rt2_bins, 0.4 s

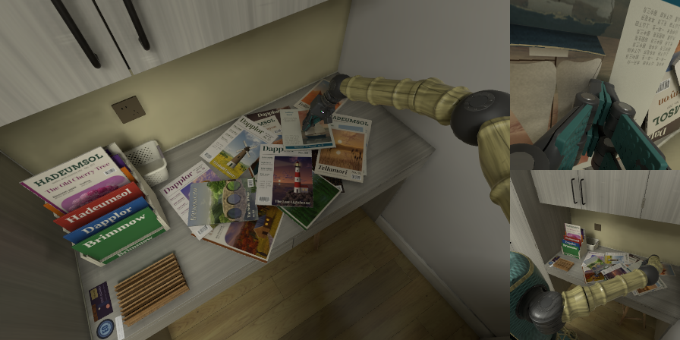R 987 -444 37, 27 38 -89, 51 73 46, 0. Base. Camera 340 66 909, 52 -20 -83, -46 -89 -7

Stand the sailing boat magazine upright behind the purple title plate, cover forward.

0 128 128 121 128 128 128 255 128 128 128
